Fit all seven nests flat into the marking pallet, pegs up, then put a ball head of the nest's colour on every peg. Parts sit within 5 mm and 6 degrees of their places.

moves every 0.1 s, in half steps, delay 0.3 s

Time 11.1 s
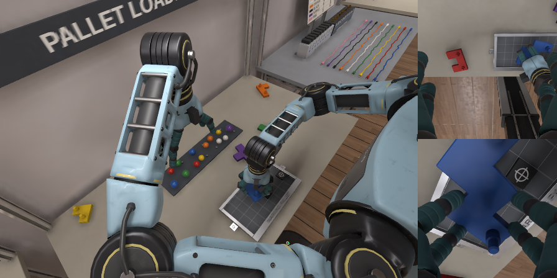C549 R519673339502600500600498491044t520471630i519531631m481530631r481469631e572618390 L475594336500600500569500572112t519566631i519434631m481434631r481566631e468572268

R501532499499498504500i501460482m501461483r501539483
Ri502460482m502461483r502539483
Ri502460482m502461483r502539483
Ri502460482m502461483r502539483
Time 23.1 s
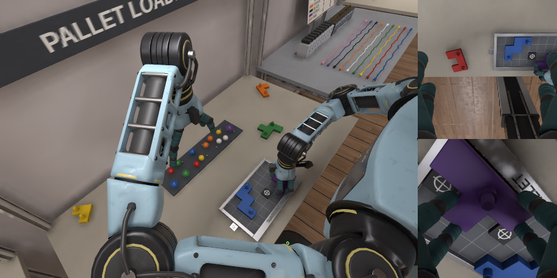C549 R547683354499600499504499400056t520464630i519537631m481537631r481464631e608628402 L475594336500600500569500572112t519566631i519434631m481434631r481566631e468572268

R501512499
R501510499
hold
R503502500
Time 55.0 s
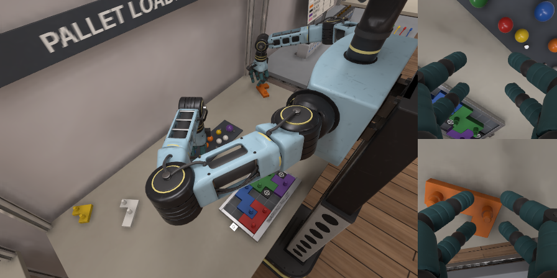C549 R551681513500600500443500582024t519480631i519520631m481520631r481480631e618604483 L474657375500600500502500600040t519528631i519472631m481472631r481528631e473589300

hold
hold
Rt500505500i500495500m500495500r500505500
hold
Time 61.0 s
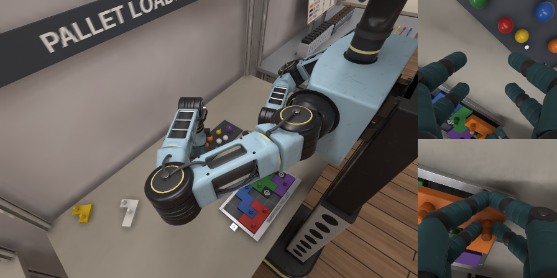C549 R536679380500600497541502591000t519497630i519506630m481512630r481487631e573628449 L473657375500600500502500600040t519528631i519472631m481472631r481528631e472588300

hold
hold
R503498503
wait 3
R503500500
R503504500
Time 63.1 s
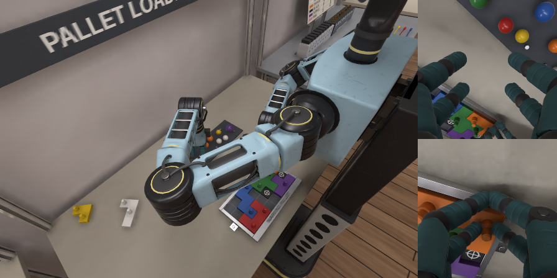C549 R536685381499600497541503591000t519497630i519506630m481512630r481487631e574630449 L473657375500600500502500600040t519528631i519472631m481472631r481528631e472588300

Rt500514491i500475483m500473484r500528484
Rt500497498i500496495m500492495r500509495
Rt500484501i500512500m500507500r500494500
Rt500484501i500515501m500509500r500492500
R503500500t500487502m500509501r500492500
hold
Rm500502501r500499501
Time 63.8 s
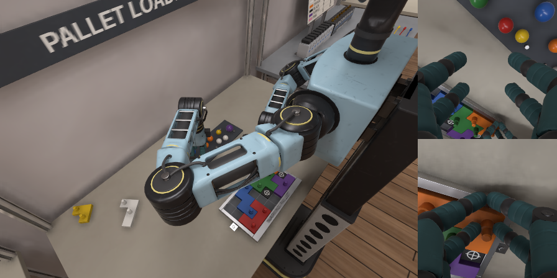C549 R536685381500600497541503591011t519485630i519513630m481516630r481483631e574630449 L473657375500600500502500600040t519528631i519472631m481472631r481528631e472588300

R503496500r500501500
R503480500m500499500
R503458500
R503428500
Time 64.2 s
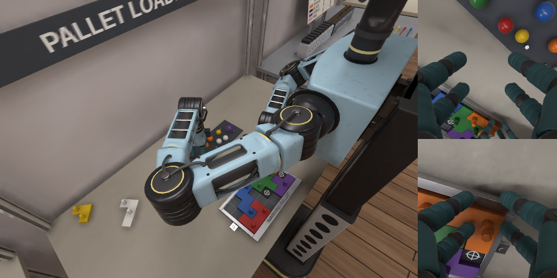C549 R536685381500600497541503591025t519479631i519520631m481521631r481479631e574630449 L473657375500600500502500600040t519528631i519472631m481472631r481528631e472588300

R503410500
R503412500e472468506
R503428500e469462506
R503454500e476470504
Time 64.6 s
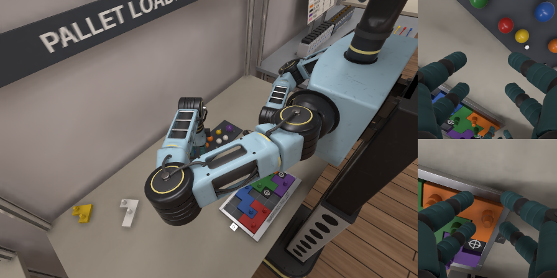C549 R536675381499600496541504591025t519479631i519521631m481521631r481480631e572627450 L473657375500600500502500600040t519528631i519472631m481472631r481528631e472588300

hold
hold
hold
hold
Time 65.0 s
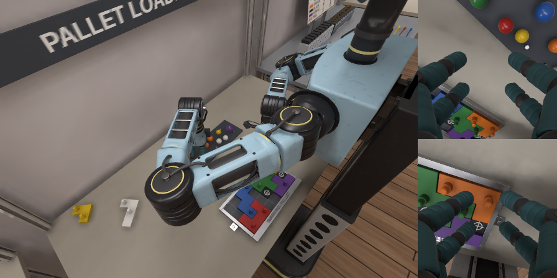C549 R536666381499600496541503591025t519479631i519521631m481521631r481480631e568622451 L473657375500600500502500600040t519528631i519472631m481472631r481528631e473589300

hold
B500504500
B500512500
B500521500
B499529499
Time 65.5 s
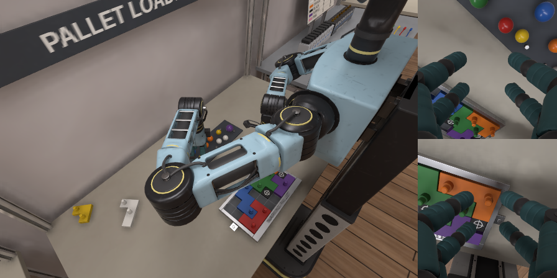C549 R536666381499600496541503591025t519479631i519521631m481521631r481480631e568622451 L473657375500600500502500600040t519528631i519472631m481472631r481528631e472589299

B499537499
B499544500
B499549500
B499554499
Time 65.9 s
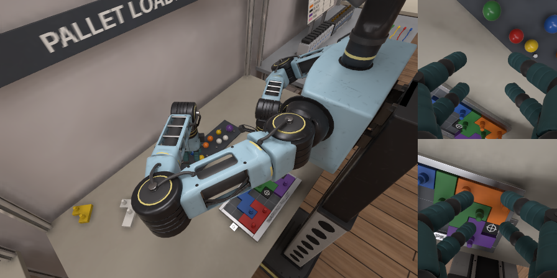C549 R528666372499600496541504591025t519479631i519521631m481521631r481480631e560622442 L465657366500600500502500600040t519528631i519472631m481472631r481528631e464589291

B499557499
B499559499
B499560499
B499559499
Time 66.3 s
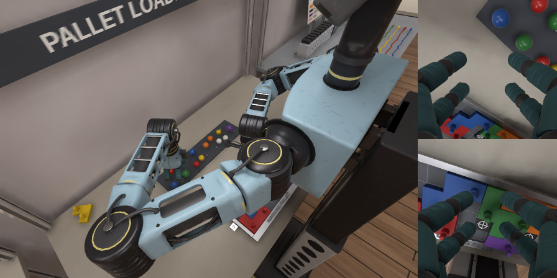C549 R513666355499600496541503591025t519479631i519521631m481521631r481480631e545622425 L450657349500600500502500600040t519528631i519472631m481472631r481528631e449589274

B499557500
B499554500
B499550499
B500544499
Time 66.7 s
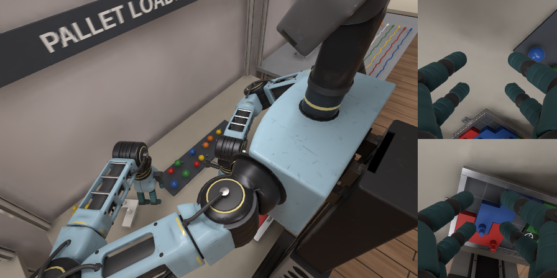C549 R495666335500600497542503591025t519479631i519521631m481521631r481480631e528622406 L433657330500600500502500600040t519528631i519472631m481472631r481528631e432589255

B500537499
B499530500
B499522500
B500513500
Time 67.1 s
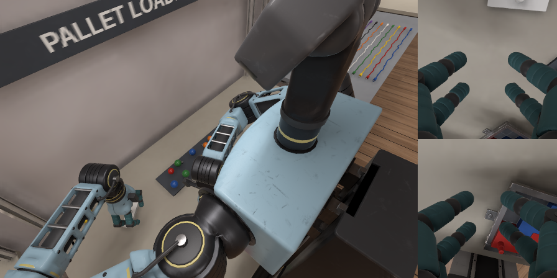C549 R482666321500600497542503591025t519479631i519521631m481521631r481480631e515622392 L419657316500600500503500600040t519528631i519472631m481472631r481528631e418589241

hold
hold
hold
hold
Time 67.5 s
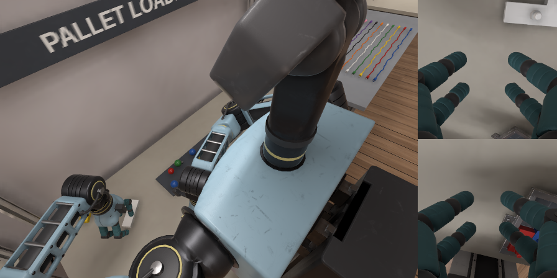C549 R478666316500600497542503591025t519479631i519521631m481521631r481480631e511622387 L415657311500600500503500600040t519528631i519472631m481472631r481528631e414589237

hold
hold
hold
hold
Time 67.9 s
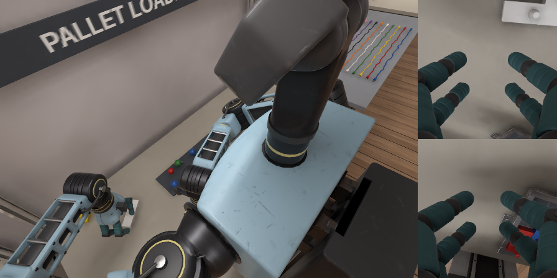C549 R478666317499600497542503591025t519479631i519521631m481521631r481480631e511622387 L416657312500600500503500600040t519528631i519472631m481472631r481528631e414589236

L500500503t500499500i500502500m500501500r500499500
L482506504500494500500t500495500i500505500m500505500r500495500
L456514510500486500500
L421526519500476500500t500495500i500505500m500505500r500495500
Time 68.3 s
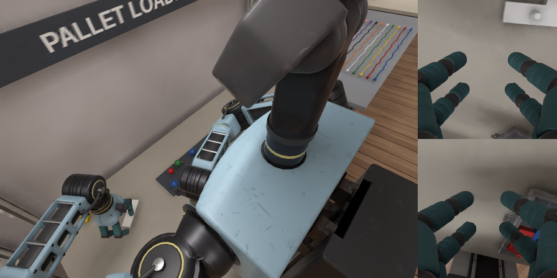C549 R478666317500600497542503591025t519479631i519521631m481521631r481480631e511622387 L416657312500600500503500600040t519528631i519472631m481472631r481528631e414589236

L388534529500466500500t500499500i500502500m500501500r500499500
L365542535501460501500t500494499i500510498m500509498r500491498
L353544536500456503500t500498500i500502500m500502500r500498500
L347548536500456503500t500494499i500508498m500508498r500492498
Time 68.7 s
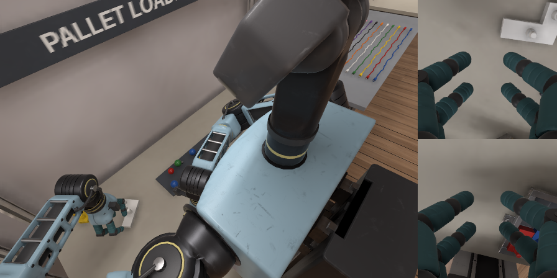C549 R478666317499600497542503591025t519479631i519521631m481521631r481480631e511622387 L404661314501600500491500600029t519522631i519477631m481477631r481523631e412590240

L347548536500454503500t500501501i500498501m500498501r500502501
L351546535501456504500m500498501r500502501
L360542535501458504500t500503500
L384534528501464504500t500501500
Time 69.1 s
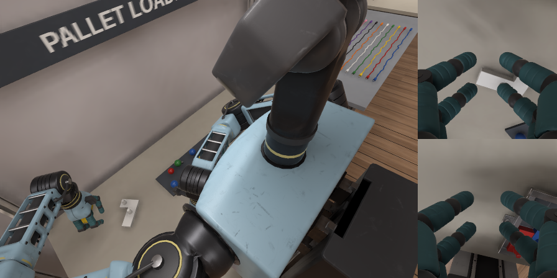C549 R478666317499600497542503591025t519479631i519521631m481521631r481480631e511622387 L380669321502600499467501594019t519518631i519483630m481483630r481517630e409594254

L416526521501474504500i500499500
L450514512500484506500
hold
hold
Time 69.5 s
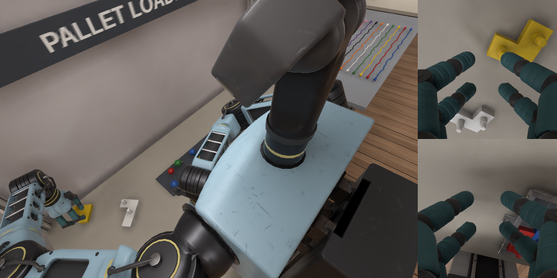C549 R478666317499600497542503591025t519479631i519521631m481521631r481480631e511622387 L359675326502600500448501586024t519521631i519480631m481480631r481520631e409599272

hold
hold
hold
hold
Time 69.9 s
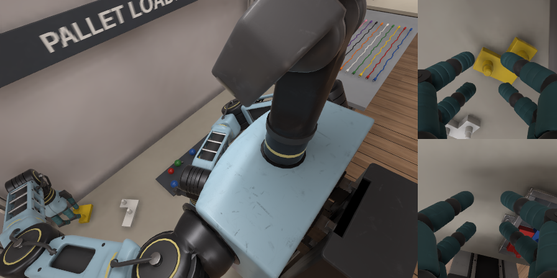C549 R478666317499600497542503591025t519479631i519521631m481521631r481480631e511622387 L356676327500600500445501584025t519520631i519480631m481480631r481520631e410600276

hold
L506496500
hold
L506496500
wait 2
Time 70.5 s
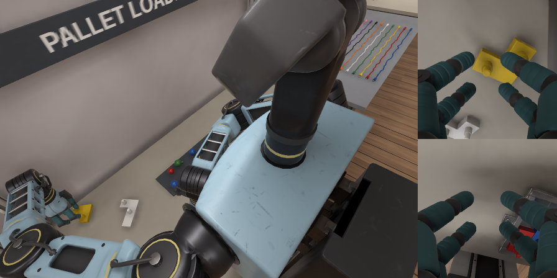C549 R478666317499600497542503591025t519479631i519521631m481521631r481480631e511622387 L356676327500600500445500584025t519520631i519480631m481480631r481520631e410600276

L501512499
L499526496
L499540496
L500546497
L501542499
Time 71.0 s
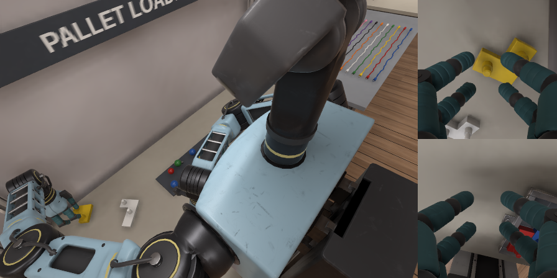C549 R478666317499600497542503591025t519479631i519521631m481521631r481480631e511622387 L356678327500600500445500584025t519520631i519480631m481480631r481520631e410601277

L504534499
L504520499
hold
hold
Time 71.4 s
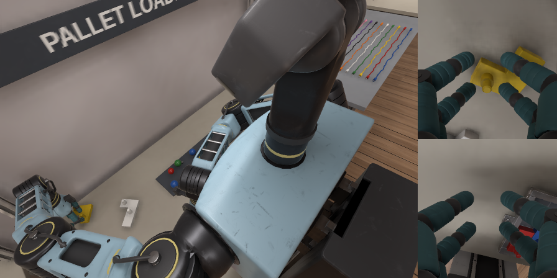C549 R478666317499600497542503591025t519479631i519521631m481521631r481480631e511622387 L355685327500600500445501584025t519520631i519480631m481480631r481520631e412604281

Lt500495500i500505500m500505500r500495500
hold
Lt500494500i500505500m500505500r500495500
L504496499t500494500i500505500m500505500r500495500
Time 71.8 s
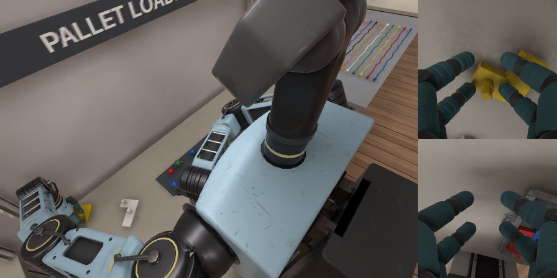C549 R478666317499600497542503591025t519479631i519521631m481521631r481480631e511622387 L355686327500600500445500584025t519520631i519480631m481480631r481520631e413605282

Lt500494500i500505500m500505500r500495500
Lt500494500i500505500m500505500r500495500
Lt500494500i500505500m500500499r500500499
Lt500494500i500505500m500500499r500500499
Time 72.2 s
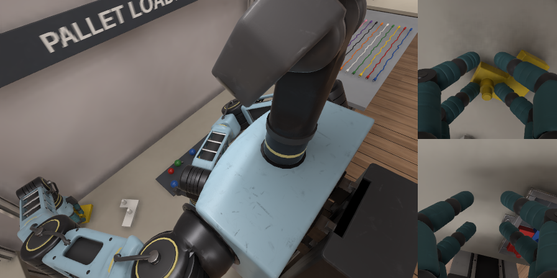C549 R478666317499600496542503591025t519479631i519521631m481521631r481480631e511622387 L355686327500600500445500584011t519513631i519486631m481485631r481515631e413605282

Li500505500
Li500505500
Lt500494496i500510495m500511496r500489496
Lt500485491i500522486m500524488r500476488
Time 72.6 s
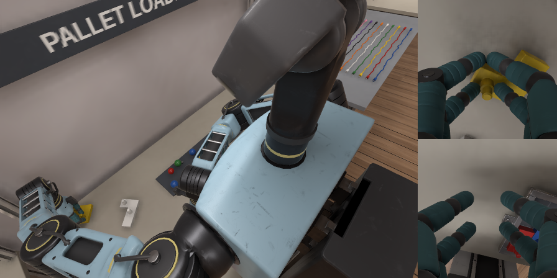C549 R478666317500600497542503591025t519479631i519521631m481521631r481480631e511622387 L355686327500600500445500584000t519506632i519491631m481485631r481515631e413605282

Lt500477485i500533475m500536478r500464478
Lt500476484i500535473m500537475r500463475
Li500534474r500463475
hold
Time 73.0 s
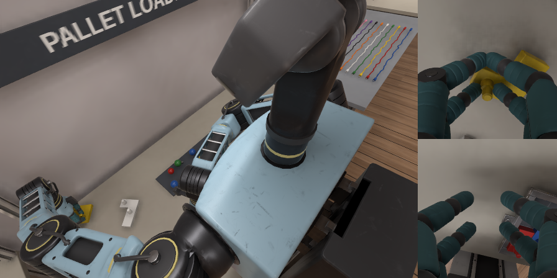C549 R478666317499600497542503591025t519479631i519521631m481521631r481480631e511622387 L355686327500600500445500584000t519504630i519494630m481487630r481513630e413605282

hold
L504478499
L504456499
L504430499
L506416500
L506418500
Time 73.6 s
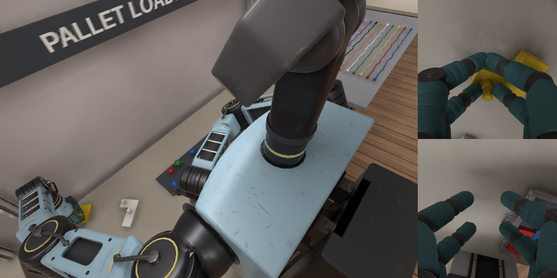C549 R478666317500600496542503591025t519479631i519521631m481521631r481480631e511622387 L355684327500600499445500584000t519503630i519494630m481488630r481513630e412604280

L506430500
L504454501
hold
L503490500
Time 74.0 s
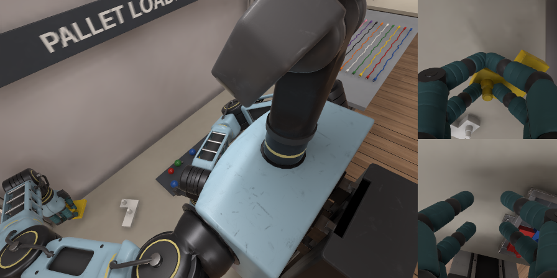C549 R478666317500600496542503591025t519479631i519521631m481521631r481480631e511622387 L355672327499600500445500584000t519503630i519494630m481488630r481513630e409598274

hold
hold
B497497500
B490489500
B479479501
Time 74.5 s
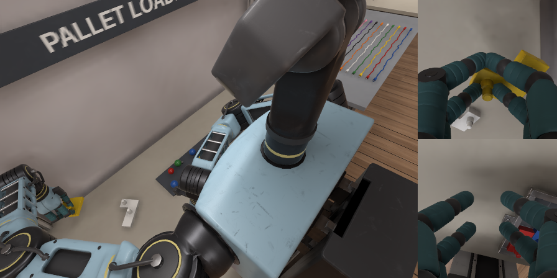C549 R478666317500600497542503591025t519479631i519521631m481521631r481480631e511622387 L355669327500600500445500584000t519503630i519494630m481488630r481513630e409597274

B469470501
B463463501
B461460501
B463462501
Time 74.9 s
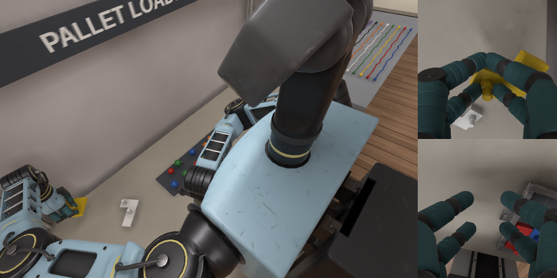C549 R483666317500600497542503591025t519479631i519521631m481521631r481480631e517622387 L360670327501600500445501584000t519503630i519494630m481488630r481513630e415597274

B468468500
B477477500
B488488500
hold
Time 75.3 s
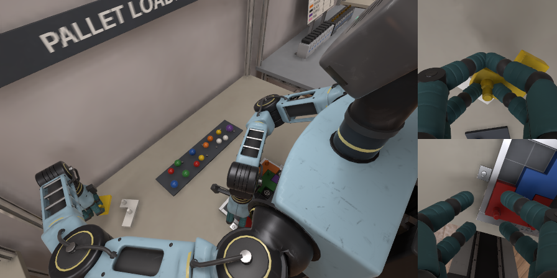C549 R511665318499600496541504591025t519479631i519521631m481521631r481480631e545622388 L388668327500600500445500584000t519503630i519494630m481488630r481513630e443597275

hold
hold
hold
hold
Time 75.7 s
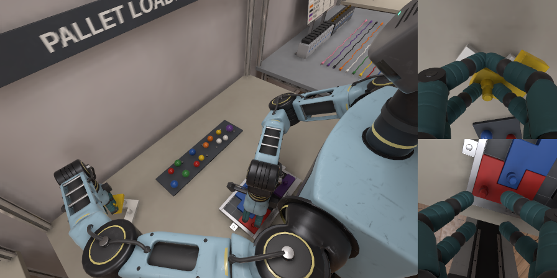C549 R517666318499600496542504591025t519479631i519521631m481521631r481480631e549622388 L394669328500600499445500584000t519503630i519494630m481488630r481513630e447597276

hold
hold
hold
hold
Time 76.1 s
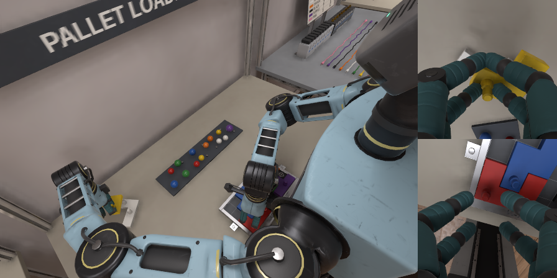C549 R517666318499600497542503591025t519479631i519521631m481521631r481480631e549622388 L394669327500600500445500584000t519503630i519494630m481488630r481513630e447597275

hold
hold
R511496523500508500500t500493500i500507500m500507500r500492500 L518492501500512500500
R517494551500518500500 L534488503500528500500
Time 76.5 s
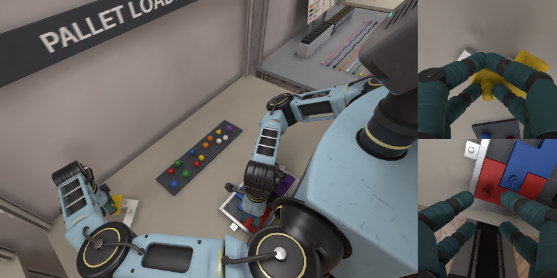C549 R516666318500600496542503591025t519479631i519521631m481521631r481480631e549622388 L393669327500600500445500584000t519503630i519494630m481488630r481513630e447597275

R528490593500534500500 L558490507500554500500
R538488626503546500500 L579492509500576500500
R545486650503554500500t500499500 L596494509500592500500
R549484660503558497500i500501500 L605496509501598499500
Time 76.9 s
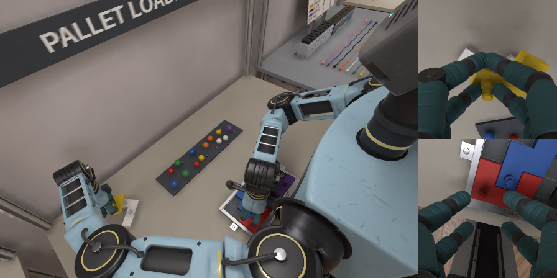C549 R518665323499600496547504588036t519474631i519526631m481526631r481474631e554622394 L396668328500600499453500588000t519503630i519494630m481488630r481513630e447596271

R550484664503560497500 L607498509501602499500
R549484666503560497500 L609498510501604499500
R547484667503562497500 L607498512500604497500
R549484669503562497500 L607498512500604497500
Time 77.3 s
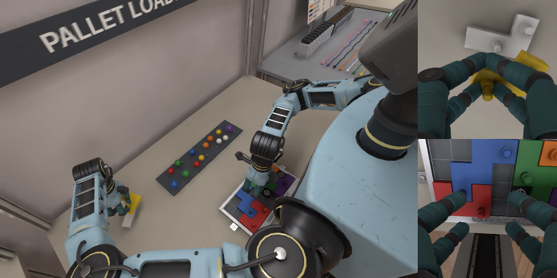C549 R525663346498600497571503571039t519472631i519528631m481528631r481472631e574618410 L411668329499600500501500600000t519503630i519494630m481488630r481513630e447595262

R549482669503562497500 L607498512500604497500
R550484667503560497500 L606500510500604497500
R549484663503560497500 L606500510500604497500
R546484654504556499500 L606500510500604497500e499496507
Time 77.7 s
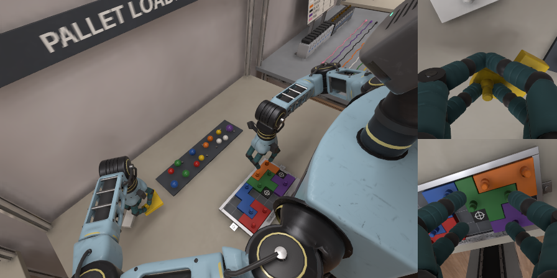C549 R532660373499600498591502542039t519472631i519528631m481528631r481472631e599609418 L428668331499600500556500583000t519503630i519494630m481488630r481513630e447595258

R536486627504546499500 L606498510500604497500
R528488596503534500500 L606498510499604496500
R517492557501522499500 L606498510499604496500
R510496527 L606500510499604496500
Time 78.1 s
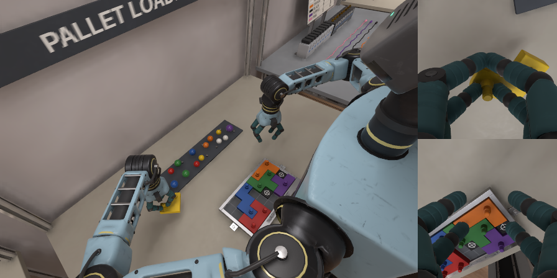C549 R540658400499600499599501510039t519472631i519528631m481528631r481472631e616600417 L445668333500600500593500537000t519503630i519494630m481488630r481513630e447594258

L606500510500602497500
L606500510500602497500
L606498510500602497500
L605498509499604499500e500500559
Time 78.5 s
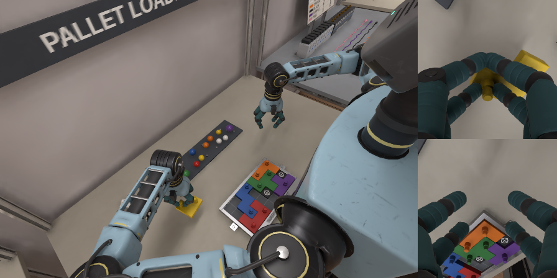C549 R543657410500600499600500498039t519472631i519528631m481528631r481472631e619598416 L462668334501600499598499479000t519503630i519494630m481488630r481513630e447595262

L603498510499604499500
L605500509499602499500
L605498509499602499500
L605498509499602499500
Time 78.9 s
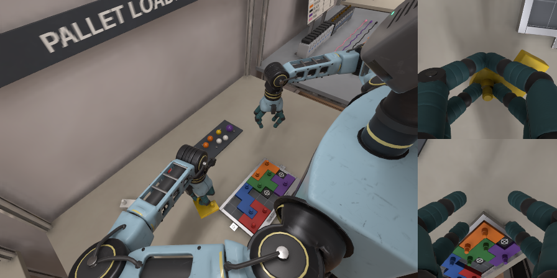C549 R543657410500600500600500498039t519472631i519528631m481528631r481472631e619598416 L479668336501600498570498428000t519503630i519494630m481488630r481513630e447596271

L602500509499600499500
L596504509499596499500
L579522506499578499500
L558544505499556499500
